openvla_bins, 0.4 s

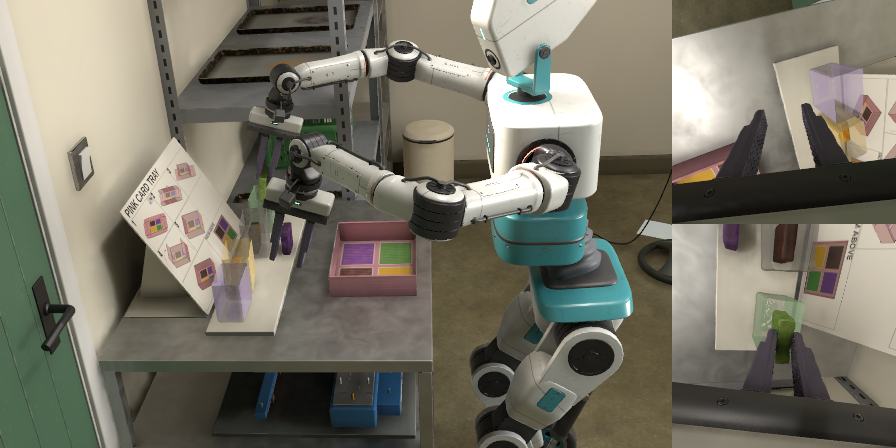R -181 -125 2098, -22 87 45, -97 -24 -2, 19. L -100 67 1687, -20 79 58, -96 -27 4, 46. Base. Camera 1003, -7 -88 -46

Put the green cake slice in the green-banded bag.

126 174 152 128 128 128 36 128 128 128 128 128 128 91 128 128 128
